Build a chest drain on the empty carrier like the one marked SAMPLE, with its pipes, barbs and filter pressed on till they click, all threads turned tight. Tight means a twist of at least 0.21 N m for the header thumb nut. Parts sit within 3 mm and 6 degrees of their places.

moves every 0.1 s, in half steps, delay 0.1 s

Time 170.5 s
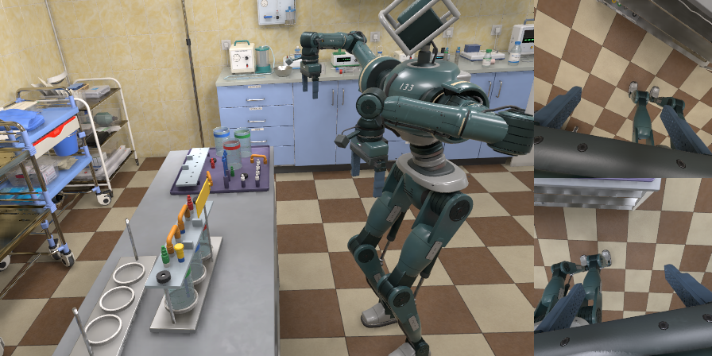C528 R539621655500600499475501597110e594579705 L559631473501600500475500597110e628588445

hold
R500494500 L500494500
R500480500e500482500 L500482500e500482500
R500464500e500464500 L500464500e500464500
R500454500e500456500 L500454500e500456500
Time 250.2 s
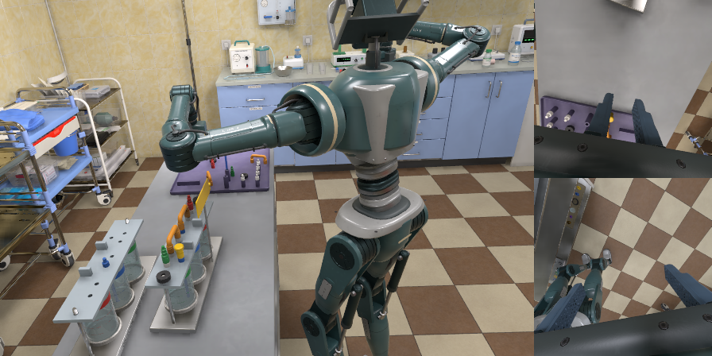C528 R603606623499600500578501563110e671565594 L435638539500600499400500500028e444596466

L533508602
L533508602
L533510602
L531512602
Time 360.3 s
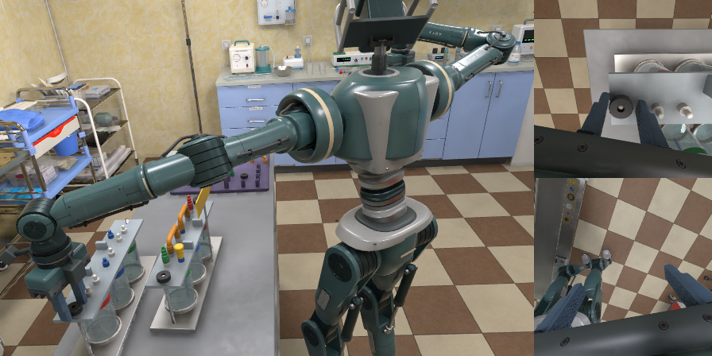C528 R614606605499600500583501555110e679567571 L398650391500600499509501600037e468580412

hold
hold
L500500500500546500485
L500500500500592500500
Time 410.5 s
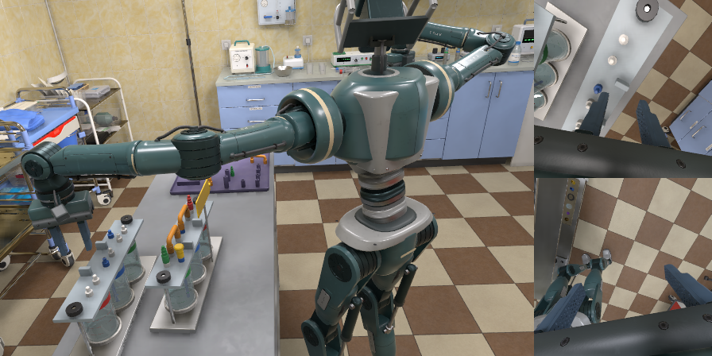C528 R614606605499600500583501555110e679568571 L391635417501600500406501465040e465578415

L510500434500464500500
L512502428500464500500
L518508422498466500500e508506490
L519514420498468500500e512512490
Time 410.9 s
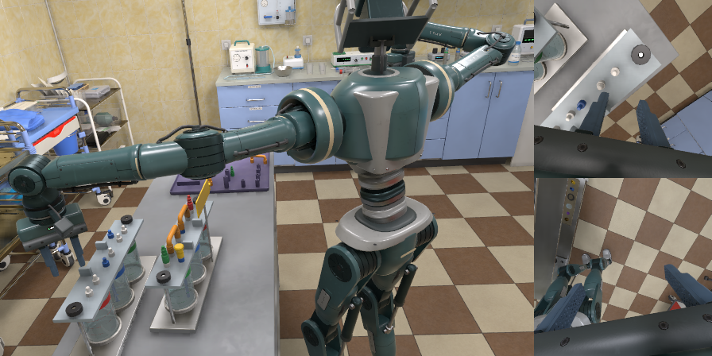C528 R614606605499600500583501555110e679568571 L393635404501600501417501444040e467577414

L518520434500476502500
L514524456500486502500
L508516478
hold
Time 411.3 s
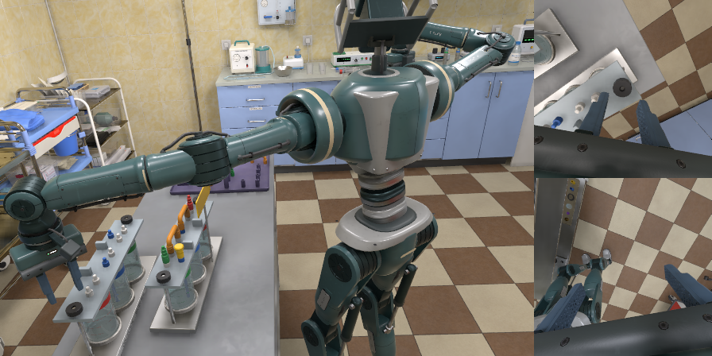C528 R614606605499600500583501555110e679568571 L397639391500600500427500432040e469580412

hold
hold
L504522502
L508542504
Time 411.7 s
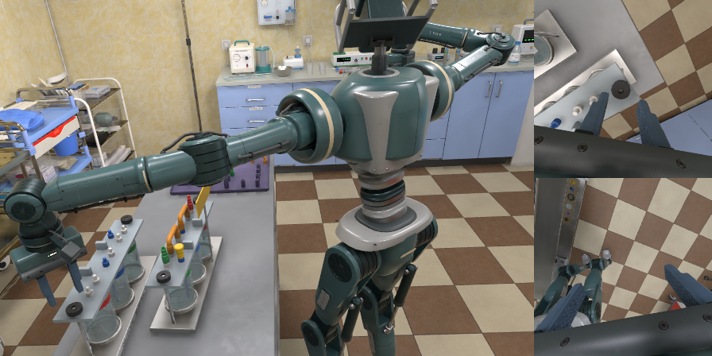C528 R614606605499600500583501555110e679568571 L397640391500600500427500432040e469580412

L506548502
L502542500
L500526502
hold
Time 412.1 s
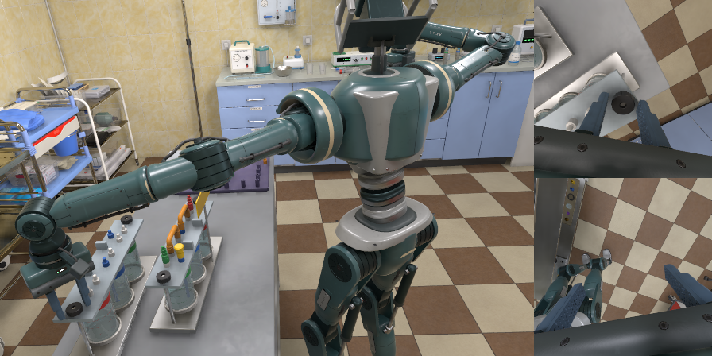C528 R614606605499600500583501555110e679568571 L398650391500600500427500432040e469582411

L500500500
hold
L500500500500506500483
L498500500500544500500
L500500500498586500500
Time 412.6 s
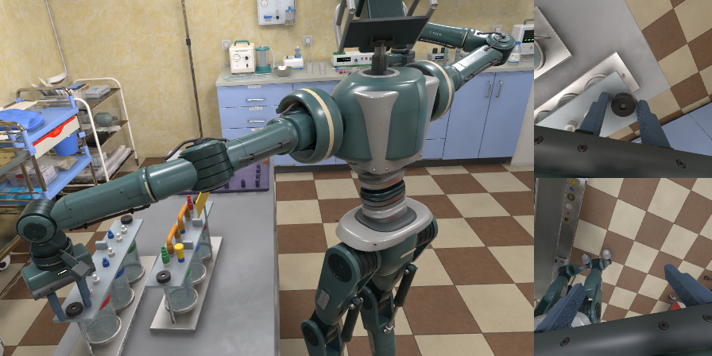C528 R614606605499600500583501555110e679568571 L398650391500600500426500433040e469582411

L500500500498606500500
L500500500500600502500
L500500500500562502500e502512494
L500500500500524500493
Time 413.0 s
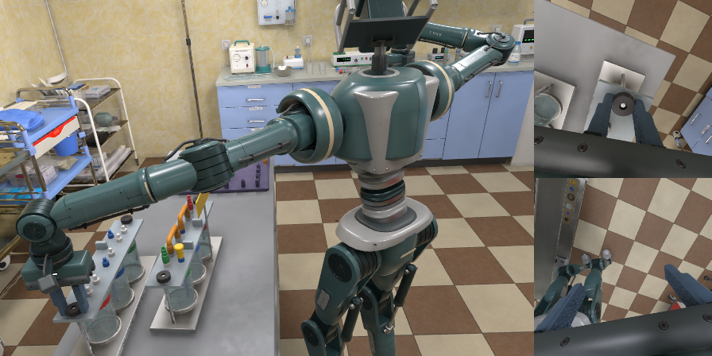C528 R614606605499600500583501555110e679568571 L398650391500600500400500502028e469584411

L500500500500504500504
hold
hold
hold
L498500500500546500500
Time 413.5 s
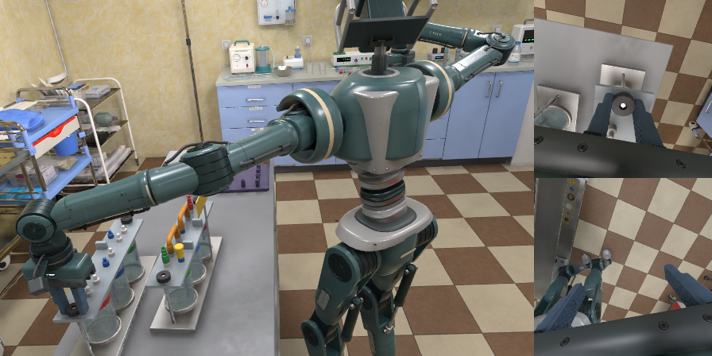C528 R614606605499600500583501555110e679568571 L398650391500600500400500506028e469584411

L498500500500592502500
L498500500500608502500
L498500500500600502500
L498500500500564502500
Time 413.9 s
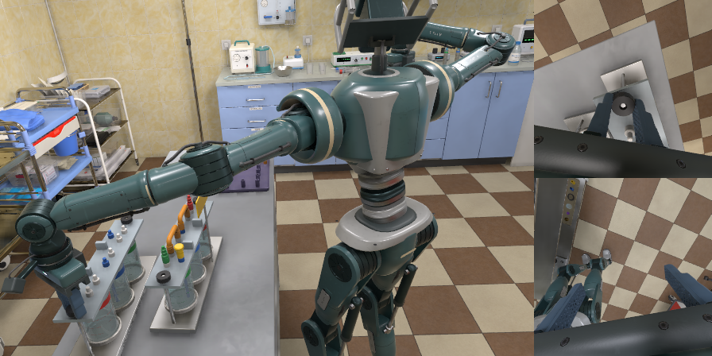C528 R614606605499600500583501555110e679568571 L398650391501600500423501564028e469584411

hold
hold
hold
L498500500500456502510
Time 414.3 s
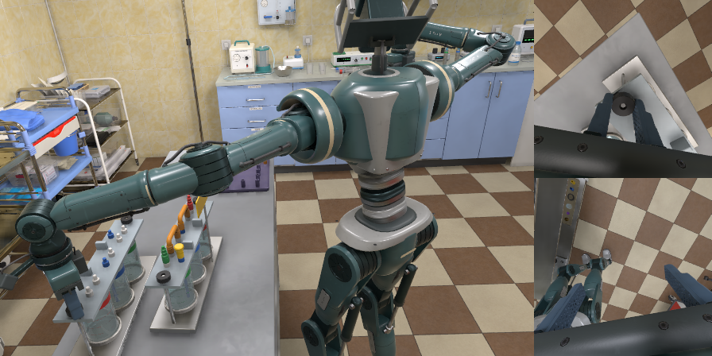C528 R614606605499600500583501555110e679568571 L398650391501600500436501577028e469584411

L498500500500410502509
L498500500500392500500e500498500
L498500500500392500500
L500500500502394500500
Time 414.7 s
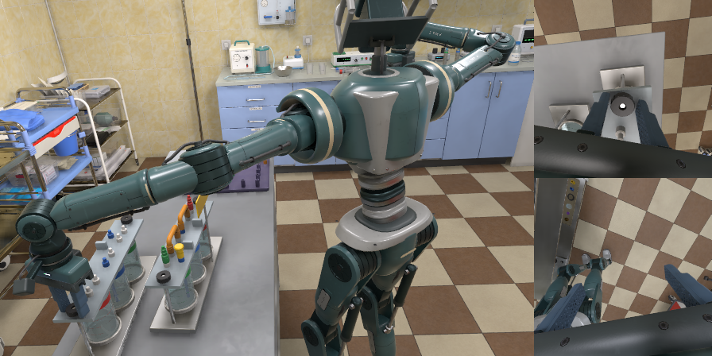C528 R614606605499600500583501555110e679568571 L398650391500600500401500514037e469583411

L500500500502392500500
L500500500500392498500e500498502
L500500500500394498500
L500500500500392500500
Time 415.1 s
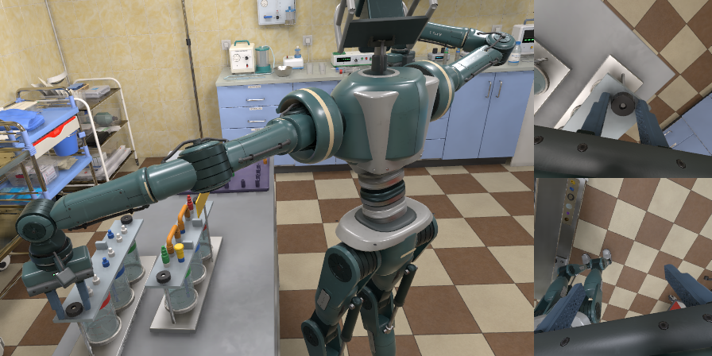C528 R614606605499600500583501555110e679568571 L398650391500600500421500438037e469583412

L500500498500392500500
L500500500502394500500e500498500
L500500500502400498500
L500500500500436498500
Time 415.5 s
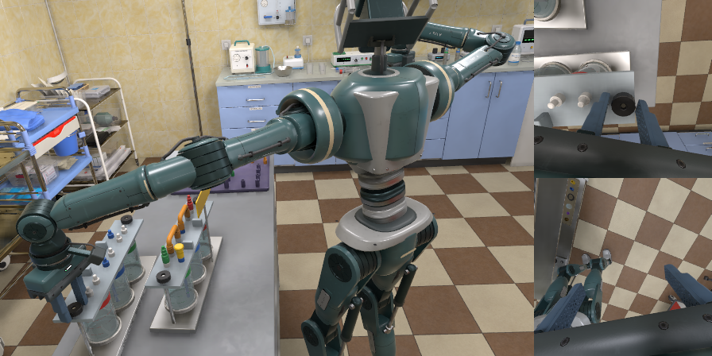C528 R614606605499600500583501555110e679568571 L398650391500600500489500401037e468581412

hold
hold
L502500500500500500500
hold
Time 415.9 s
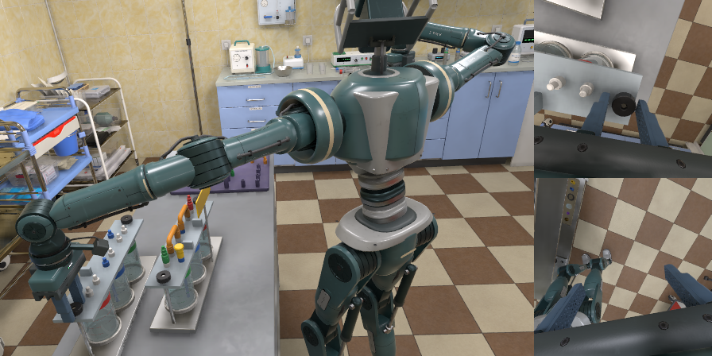C528 R614606605499600500583501555110e679568571 L398650391500600500499500400037e468581412

hold
L500500500500540500485
L500500500500578502500
L500500500500592502500
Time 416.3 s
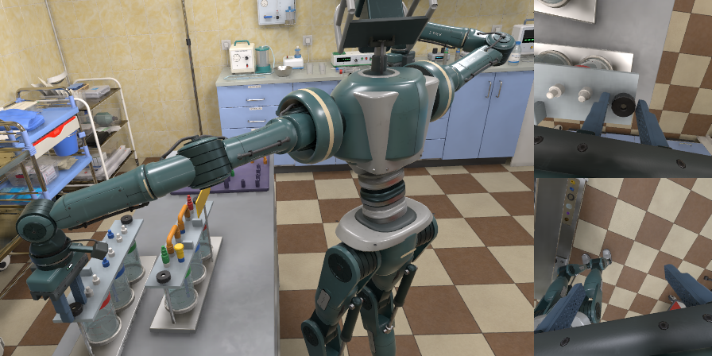C528 R614606605499600500583501555110e679568571 L398650391500600500479500402033e468581412

L498500502500586500500
L498500502500554500500
L498500502500520500493e504510498
L500500502500504500504
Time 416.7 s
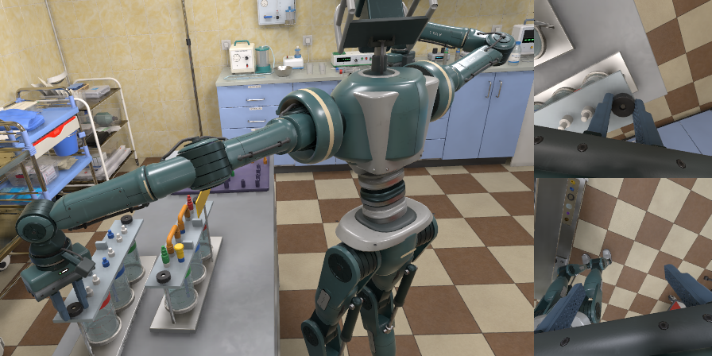C528 R614606605499600500583501555110e679568571 L398650391500600500435500424028e468582412

hold
hold
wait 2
L498500502500534502500
L498500502500562502500
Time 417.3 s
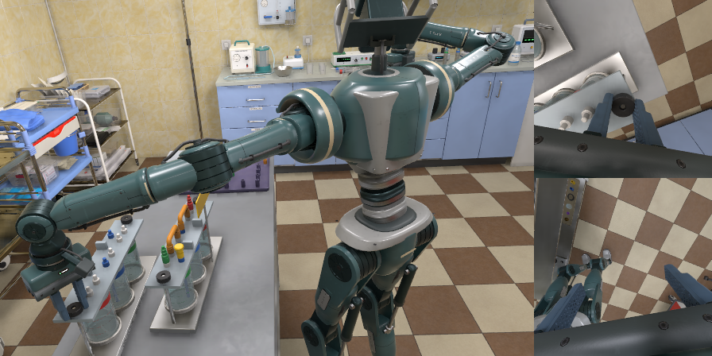C528 R614606605499600500583501555110e679568571 L398650391500600500435500424028e469583411

L498500502500546502500
hold
hold
hold
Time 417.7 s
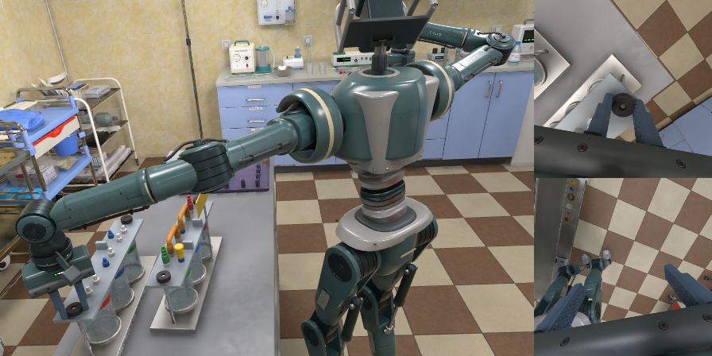C528 R614606605499600500583501555110e679568571 L398650391500600500416500446028e469583411

L500500502500534502500
L500500502500562502500
L498500502500548500500
hold
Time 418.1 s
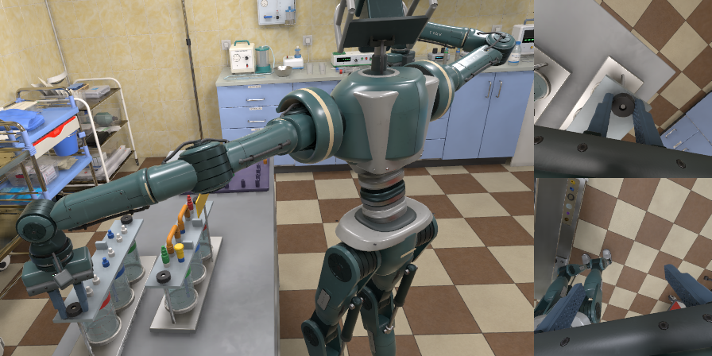C528 R614606605499600500583501555110e679568571 L398650391500600500405500469028e469583411

hold
hold
L500500502500502500516
hold
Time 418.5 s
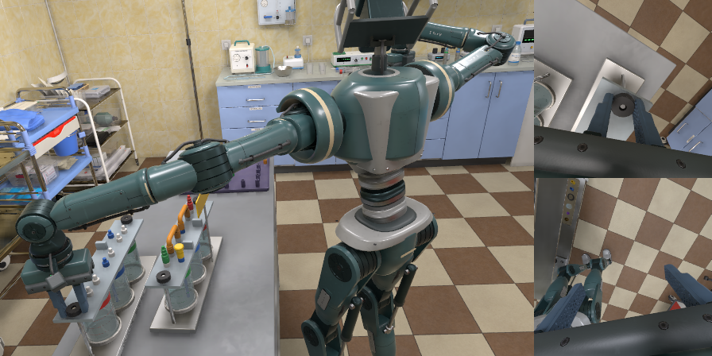C528 R614606605499600500583501555110e679568571 L398650391500600500404500473032e469583411

L500500500500502500500
hold
L500494498
L500482500
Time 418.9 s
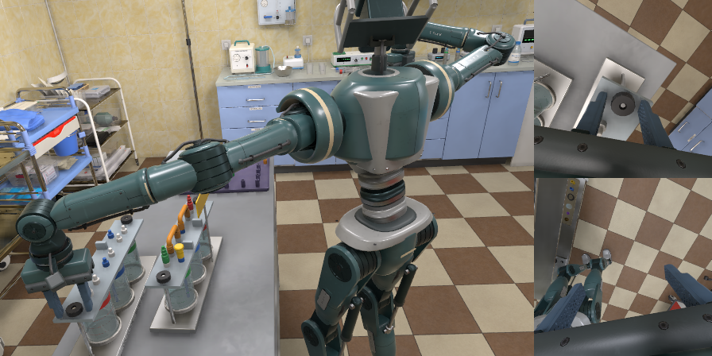C528 R614606605499600500583501555110e679568571 L398650391500600500404500474044e469583412

L496466512
L490448536
L482450566
L479468590
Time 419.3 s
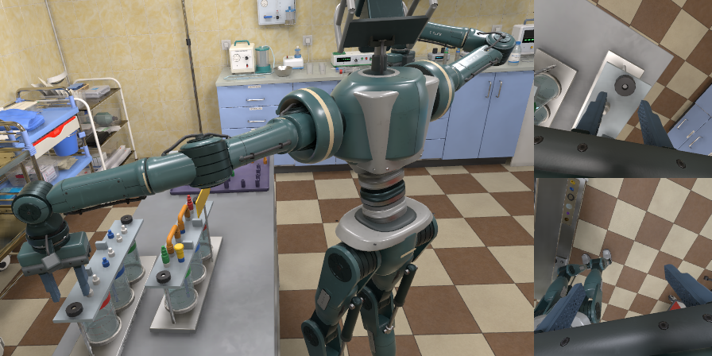C528 R614606605499600500583501555110e679568571 L396641397500600500404500474044e469580411

L477486604e484502512
L477494606
L479500606
L485504608
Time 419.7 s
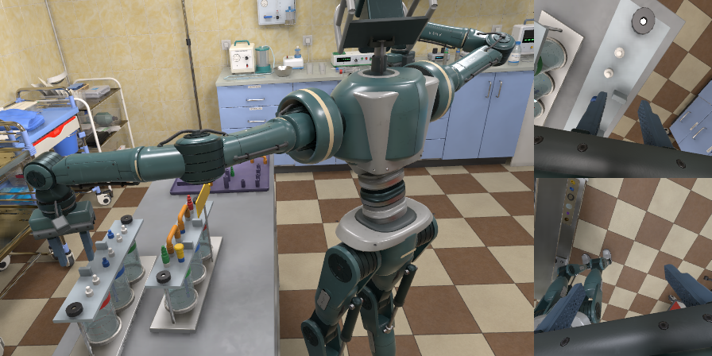C528 R614606605499600500583501555110e679568571 L391638419500600499404500474044e466579414

L489506608
L491508606
L493510608
L497512608
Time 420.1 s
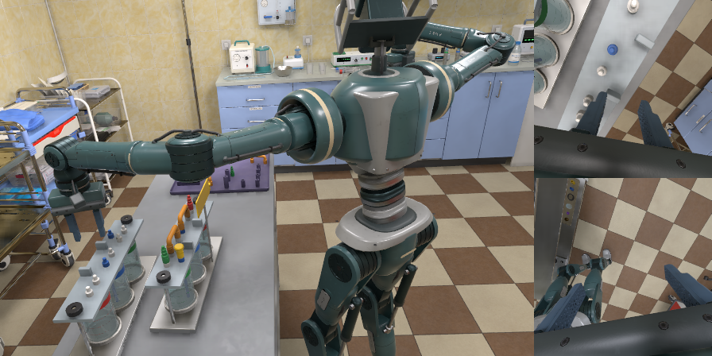C528 R614606605499600500583501555110e679568571 L388640443500600499404500474044e461581419

L501512610
L503512608
L507514608
L511514608
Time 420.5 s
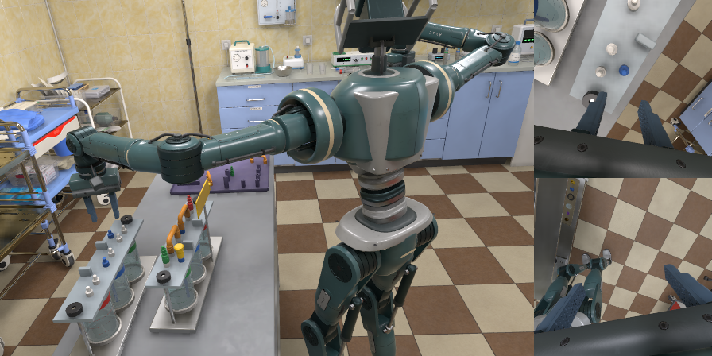C528 R614606605499600500583501555110e679568571 L389643467500600499404500474044e454586427

L515514608
L519514604
L523516604
L525516606e476516556
